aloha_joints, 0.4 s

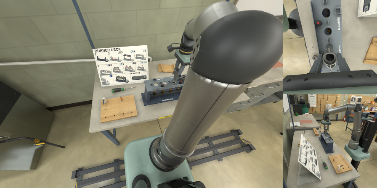R joints 4 6 -23 104 3 71 62, 423 -184 250, 0 1 -100, 100 0 0, 38. Torso joints 431. Base. Camera 5 135 635, 59 -12 -80, -20 -98 0
[0.073, 0.104, -0.406, 1.810, 0.047, 1.243, 1.076, 0.35, 0.431, 0.000, 0.000, 0.000]

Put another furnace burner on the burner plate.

[0.074, 0.112, -0.406, 1.836, 0.051, 1.209, 1.072, 0.26, 0.432, 0.000, 0.000, 0.000]
